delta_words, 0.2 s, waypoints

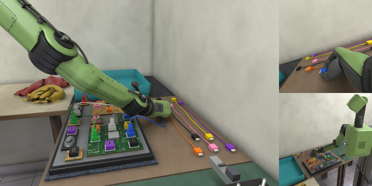R 82 330 744, -1 56 83, 100 1 0, 7, tips 14 30 124, 16 59 126, 7 45 63, -10 43 56. Base. Camera 359, 0 32 95, 100 1 0

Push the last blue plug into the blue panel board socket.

R down 4 cw 1 close 7t502510498i501491497m500500500r500499501 B500500500
